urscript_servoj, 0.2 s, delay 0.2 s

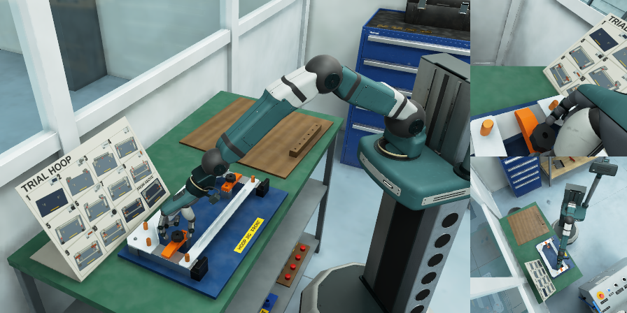R joints -1 52 79 10 18, 763 31 897, 4 18 -98, 97 -23 0, 30, tips 14 16 124, 15 78 125, 7 44 68. Torso joints 647. Base. Camera 897 925 1746, -27 -79 -55, -95 31 1
servoj([-0.0094, 0.9160, 1.3850, 0.1756, 0.3095])
rq_move(175)
set_thumb([0.014, 0.016, 0.124])
set_index([0.015, 0.078, 0.125])
set_middle([0.007, 0.044, 0.068])
set_torso([0.647])
set_base([0.000, 0.000, 0.0000])

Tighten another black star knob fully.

servoj([-0.0085, 0.9157, 1.3852, 0.1756, 0.3094])
rq_move(182)
set_thumb([0.015, 0.016, 0.124])
set_index([0.016, 0.077, 0.125])
set_middle([0.007, 0.044, 0.073])
